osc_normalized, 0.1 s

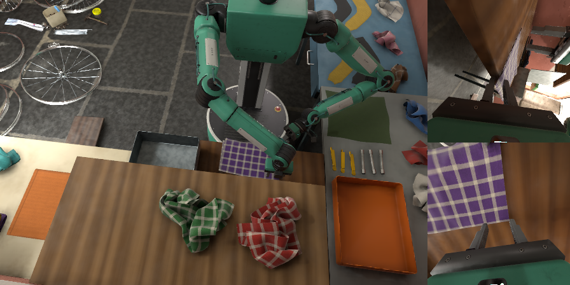R 644 124 43, 0 0 -100, 2 100 0, 49. L 474 138 3, 65 -66 -37, 26 -27 93, 19. Base. Camera 1162 -68 1277, -46 -7 -88, -13 99 -1

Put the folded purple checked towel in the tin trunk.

[0.000, 0.000, 0.000, 0.000, 0.000, 0.000, 0.11, -0.007, 0.003, 0.002, 0.000, 0.000, 0.000, 0.82, 0.000, 0.000, 0.000]
